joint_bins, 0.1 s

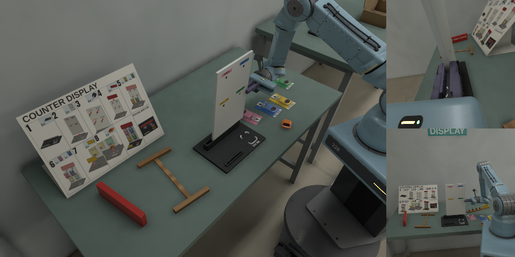R joints 65 60 -12 113 -46 -127 -127, 356 -364 186, 93 37 2, 37 -93 0, 7. Torso joints 529. Base. Camera 897 359 850, -29 -65 -70, -91 41 0

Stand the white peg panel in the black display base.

127 128 128 128 129 129 128 0 128 128 128 128
